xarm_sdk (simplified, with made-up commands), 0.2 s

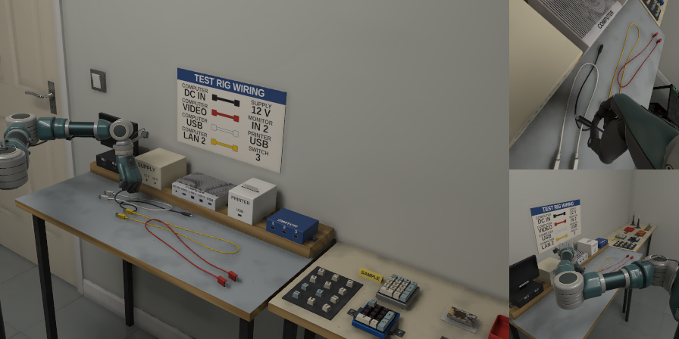R 209 -569 55, 38 20 -90, -88 -23 -42, 0, tips 16 39 106, 19 52 109, 6 45 62, -10 44 55, -22 42 50. Base. Camera -1449 115 903, 74 -55 -39, -58 -81 5
arm.set_servo_cartesian([208.9, -568.9, 54.9, -155.0, 5.0, -73.2])
arm.set_gripper_position(0)
arm.move_thumb(16.1, 39.2, 106.4)
arm.move_index(18.9, 52.4, 108.8)
arm.move_middle(6.5, 45.3, 61.9)
arm.move_ring(-10.0, 43.7, 55.3)
arm.move_little(-22.2, 41.8, 50.4)
base.move(0.0, 0.0, 0.0)

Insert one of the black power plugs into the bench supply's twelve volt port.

arm.set_servo_cartesian([216.1, -589.2, 54.2, -155.2, 7.6, -73.5])
arm.set_gripper_position(2)
arm.move_thumb(21.1, 62.7, 88.9)
arm.move_index(24.4, 29.9, 89.3)
arm.move_middle(6.5, 45.3, 62.9)
arm.move_ring(-10.1, 43.9, 55.0)
arm.move_little(-21.8, 41.8, 50.6)
base.move(0.1, -0.1, 0.0)
